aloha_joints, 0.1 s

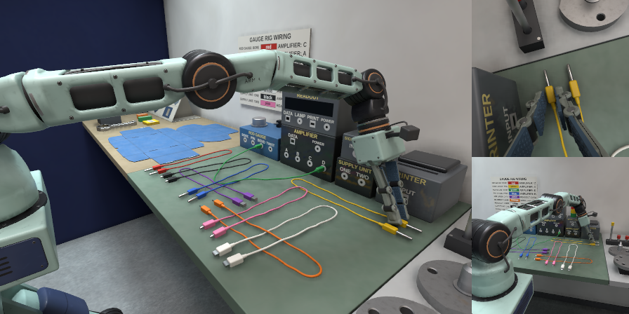R joints 17 78 5 24 -30 73 81, 709 -314 26, -1 -41 -91, -100 1 0, 18. Torso joints 304. Base. Camera 131 -537 355, 54 77 -35, 81 -58 -3
[0.301, 1.366, 0.088, 0.412, -0.520, 1.280, 1.420, 0.13, 0.304, 0.000, 0.000, 0.000]

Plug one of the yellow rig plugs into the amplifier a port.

[0.301, 1.366, 0.088, 0.412, -0.520, 1.280, 1.420, 0.00, 0.304, 0.000, 0.000, 0.000]
